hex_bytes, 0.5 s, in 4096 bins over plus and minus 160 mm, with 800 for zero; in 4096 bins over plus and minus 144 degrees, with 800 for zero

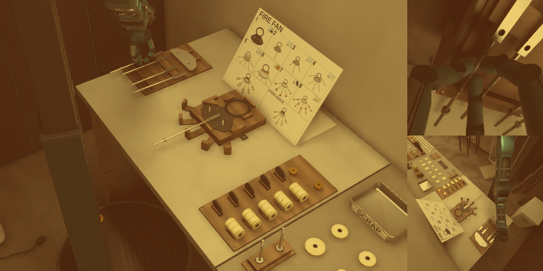R -222 1293 1677, 6 99 -9, 56 -11 -82, 10, tips 0 -11 152, 13 7 153, -13 7 153. Base. Camera 1324, 1 71 70, 100 -1 0

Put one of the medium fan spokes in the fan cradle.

7EEA376388027FB82FFFF800800800800800800800800800800800800
